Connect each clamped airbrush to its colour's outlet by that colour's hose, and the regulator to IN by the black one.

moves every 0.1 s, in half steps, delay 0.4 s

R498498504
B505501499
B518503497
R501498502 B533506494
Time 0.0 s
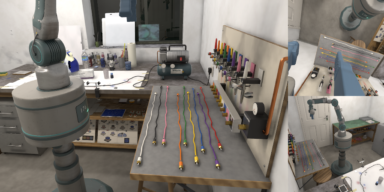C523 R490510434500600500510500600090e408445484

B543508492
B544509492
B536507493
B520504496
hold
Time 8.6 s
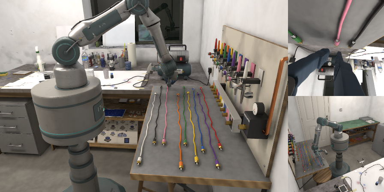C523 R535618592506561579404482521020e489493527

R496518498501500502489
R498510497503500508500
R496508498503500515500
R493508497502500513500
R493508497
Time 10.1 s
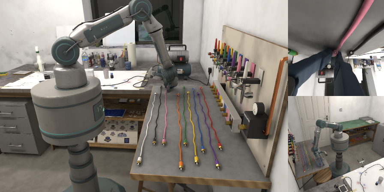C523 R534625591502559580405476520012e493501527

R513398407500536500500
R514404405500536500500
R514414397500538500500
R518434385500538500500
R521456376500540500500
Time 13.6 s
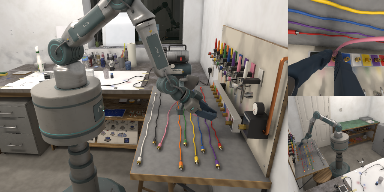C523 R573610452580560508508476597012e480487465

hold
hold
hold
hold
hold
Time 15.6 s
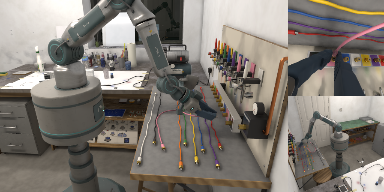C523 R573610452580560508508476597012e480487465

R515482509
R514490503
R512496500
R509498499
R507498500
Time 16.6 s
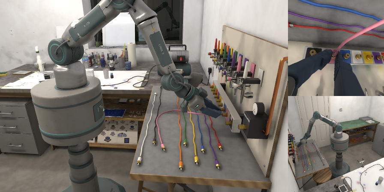C523 R578608453580560508508476597012e481487467

R525494498
R529494497
R534494497
R534494497
R528496499
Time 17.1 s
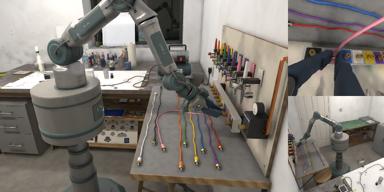C523 R579608453579561508509476597010e482488467

R510504501499502498507
R506504501
hold
hold
R498498501500500500500
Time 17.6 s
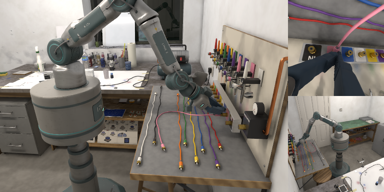C523 R582607452580560508508476597000e483489467

hold
hold
hold
hold
R488492503500502500524
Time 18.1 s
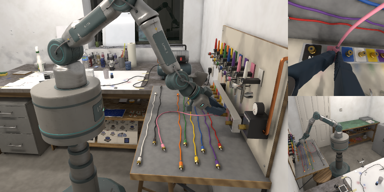C523 R582607452580560508508476597004e482488468

R477490508
R472492511499506498500
R476498514499508498500
R485500510
hold
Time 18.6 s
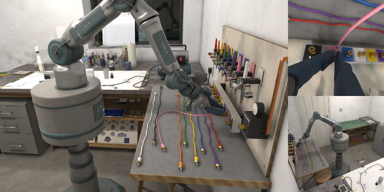C523 R581606452580560507509476597014e482487468

hold
hold
R498502504500500493496
R498508504498500487500
R499516503498500489500
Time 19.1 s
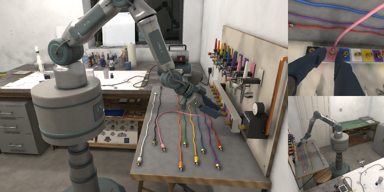C523 R577606454580559504513476596028e481485469

R504518499497498492500
R504512499499498496490
R501504497501498497500
R497498499500498500500
hold
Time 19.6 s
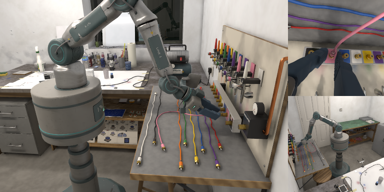C523 R577609454584554504511476596024e482488468

hold
R498496501500500500486
hold
hold
hold
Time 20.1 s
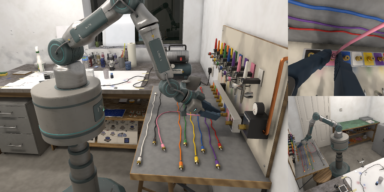C523 R578610454585553505509476597014e484490467

hold
R498496501499500503500
R498496501500500507500
R497494499501500509500
R497494499501500509500
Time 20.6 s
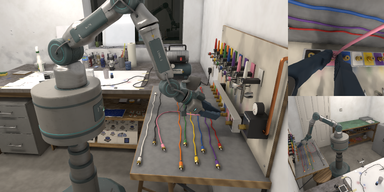C523 R578610454584553505509476597011e483490467

hold
hold
hold
R497496499500498500500
R499496498500496500500
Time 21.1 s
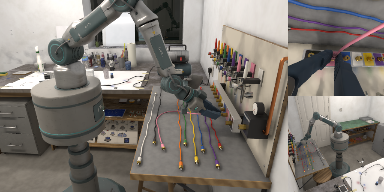C523 R578610454580559507510476596011e483488467

R503496498
R511496498
R518496498
R524496496
R528494496
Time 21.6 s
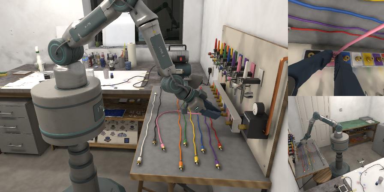C523 R578610453580559508508475597011e482488467

R528494496
hold
hold
R519496497
R512496500
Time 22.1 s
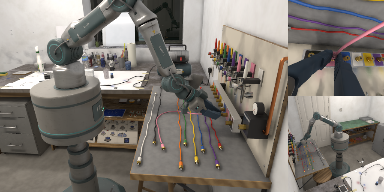C523 R578610453579560508509475597011e483489467

R501496502
R494496502
R492496503
hold
hold
R497494502
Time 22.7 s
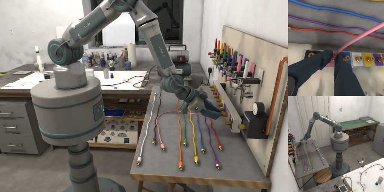C523 R578610453580559508509476597011e483489467

hold
hold
hold
R494494502499500498510
hold
hold
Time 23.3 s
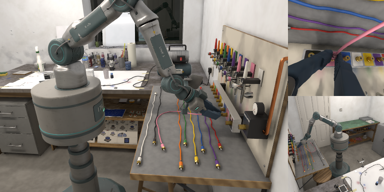C523 R578610453580559508509475597011e482488467

R498498501500500500500
R493492504
R478472507
R467452519499498498500
R463444541499494498500
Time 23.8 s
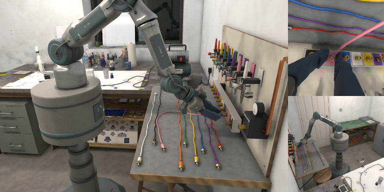C523 R577610453581559508508476597021e482488467

R466446572499486498500
R472452602500478500500
R479462624498470501500
R491480635498462501500
R500494641498456501500
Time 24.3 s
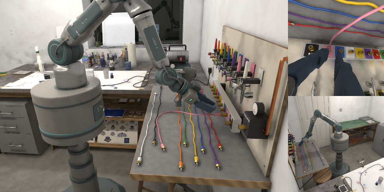C523 R571601459581558510506476597022e477480469

R505502643498454501500
R507504641499452498500
R504504641499452498500
R503506639499454498500
R504504641498454501500
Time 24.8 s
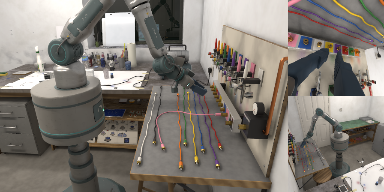C523 R568595491574559532476478595021e475473481

R503506639498454501500
R505506638499452498500
R504510636499452498500
R503518635499452498500
R500528631499452498500
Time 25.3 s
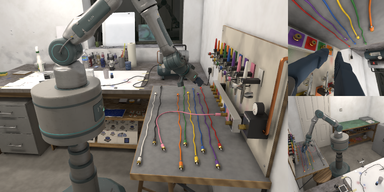C523 R569596524558559556444480580021e481477493

R501542626499452498500
R504552608499454498500
R511558579499464498500
R516556547501476497500
R521550517502486499500
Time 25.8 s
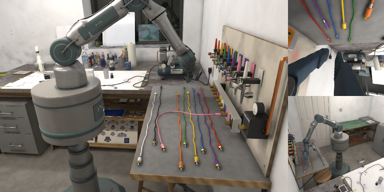C523 R570602562527561575413482546021e489488507

R519538500502494499500
R511518495
hold
hold
hold
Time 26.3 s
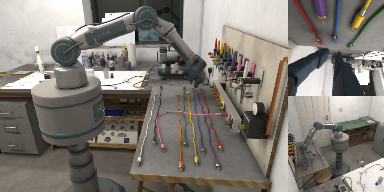C523 R574616578508561579404482523021e499510516

hold
hold
R498496494
hold
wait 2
R493512500
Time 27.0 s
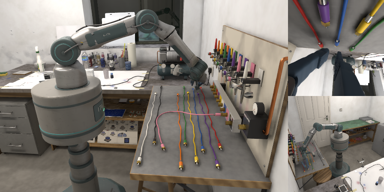C523 R575618577508561579404483523021e500513516

R487528499
R486532500
R490524499
R493520500
R497518499501498502488
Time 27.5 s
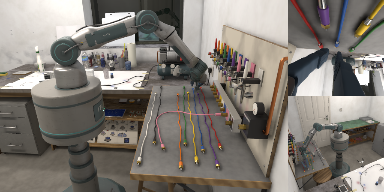C523 R575620577508561579404483523021e500514515

R499508498503498508500
R499508498503500515500
R497510499502500513500
hold
hold
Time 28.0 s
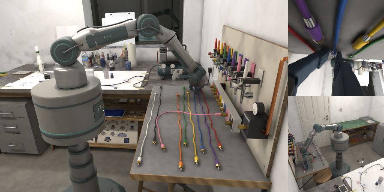C523 R574625577507560580404482523020e502518516

R492478496499504503496
R490448485499508503500
R488410460500520500500
R483394434500530500500
R482386421500536500500
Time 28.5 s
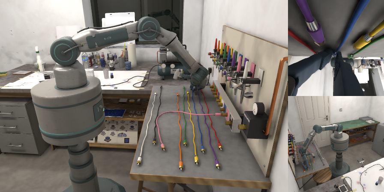C523 R574625577504560580405476522012e502522515

R482390418500538500500
R483402413500540500500
R486416399500542500500
R490442382500542500500
R494468370500542500500
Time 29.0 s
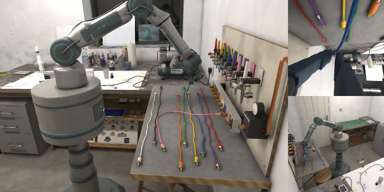C523 R571605565520560578412476541012e494496509

R497496365500542500500
R500514366500542500500
R500522366499540498500
R499522364499540498500
R499520364500542500500
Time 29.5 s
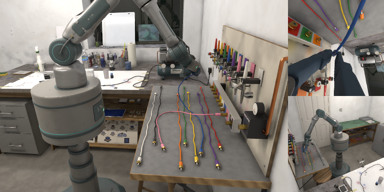C523 R569587534550559563436475573012e479474498

R499522364500542500500
R500524366499540498500
R498532370497540499500
R496546385498540501500
R497560404498538501500
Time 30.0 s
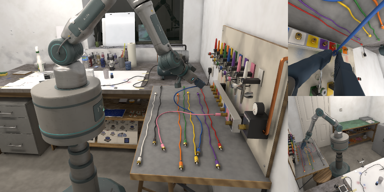C523 R569592499569559542467475591012e476473485

R503560431499530498500
R511550455499522498500
R521530477499512498500
R528510491
R521498498
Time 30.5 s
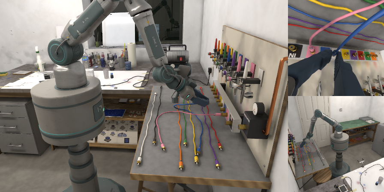C523 R569604469579559516499475597012e478479474

hold
hold
hold
hold
hold
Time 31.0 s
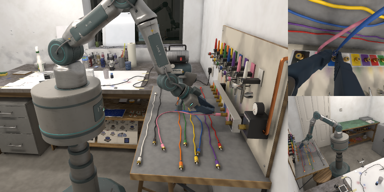C523 R574610464580559510506476597012e483486472

R498498504
R499498506
hold
hold
hold
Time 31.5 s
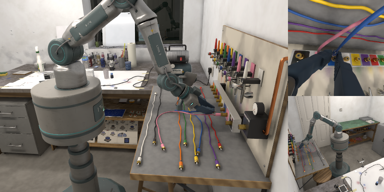C523 R574610464580559510506476597012e483486472

R505490508
R512482514
R515484512
R513492506
R512498500
R509498499
